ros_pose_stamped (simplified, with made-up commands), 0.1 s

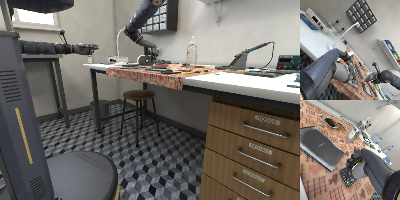R 585 -163 817, 8 -13 -99, 49 -86 16, 3, tips 15 38 123, 24 56 125, 6 55 124, -10 40 63, -21 39 56. L 470 230 905, 29 -96 0, -96 -29 0, 35, tips 15 -22 124, 24 -72 125, 6 -72 125, -10 -40 66, -22 -39 59. Base. Camera -283 -670 856, 82 49 -29, 52 -86 0
right_pose: {position: {x: 0.5845, y: -0.1625, z: 0.8171}, orientation: {x: 0.964, y: 0.255, z: 0.021, w: 0.075}}
right_gripper: {position: 0.0030}
right_thumb: {thumb_x: 0.0152, thumb_y: 0.0376, thumb_z: 0.1233}
right_index: {index_x: 0.0244, index_y: 0.0564, index_z: 0.1253}
right_middle: {middle_x: 0.0057, middle_y: 0.0547, middle_z: 0.1239}
right_ring: {ring_x: -0.0096, ring_y: 0.0399, ring_z: 0.0629}
right_little: {little_x: -0.0210, little_y: 0.0391, little_z: 0.0564}
left_pose: {position: {x: 0.4700, y: 0.2297, z: 0.9047}, orientation: {x: 0.567, y: -0.422, z: 0.569, w: 0.420}}
left_gripper: {position: 0.0349}
left_thumb: {thumb_x: 0.0154, thumb_y: -0.0221, thumb_z: 0.1241}
left_index: {index_x: 0.0236, index_y: -0.0720, index_z: 0.1252}
left_middle: {middle_x: 0.0060, middle_y: -0.0719, middle_z: 0.1253}
left_ring: {ring_x: -0.0097, ring_y: -0.0399, ring_z: 0.0657}
left_little: {little_x: -0.0216, little_y: -0.0385, little_z: 0.0593}
base: {forward: 0.0000, left: 0.0000, turn_left: 0.000}

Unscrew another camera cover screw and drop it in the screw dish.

right_pose: {position: {x: 0.5832, y: -0.1628, z: 0.8080}, orientation: {x: 0.964, y: 0.256, z: 0.017, w: 0.073}}
right_gripper: {position: 0.0000}
right_thumb: {thumb_x: 0.0172, thumb_y: 0.0544, thumb_z: 0.1174}
right_index: {index_x: 0.0212, index_y: 0.0456, index_z: 0.1216}
right_middle: {middle_x: 0.0052, middle_y: 0.0487, middle_z: 0.1208}
right_ring: {ring_x: -0.0097, ring_y: 0.0399, ring_z: 0.0608}
right_little: {little_x: -0.0200, little_y: 0.0401, little_z: 0.0545}
left_pose: {position: {x: 0.4713, y: 0.2292, z: 0.9041}, orientation: {x: 0.568, y: -0.421, z: 0.569, w: 0.420}}
left_gripper: {position: 0.0346}
left_thumb: {thumb_x: 0.0156, thumb_y: -0.0221, thumb_z: 0.1244}
left_index: {index_x: 0.0236, index_y: -0.0715, index_z: 0.1252}
left_middle: {middle_x: 0.0060, middle_y: -0.0720, middle_z: 0.1253}
left_ring: {ring_x: -0.0098, ring_y: -0.0399, ring_z: 0.0657}
left_little: {little_x: -0.0214, little_y: -0.0390, little_z: 0.0587}
base: {forward: 0.0000, left: 0.0000, turn_left: 0.001}
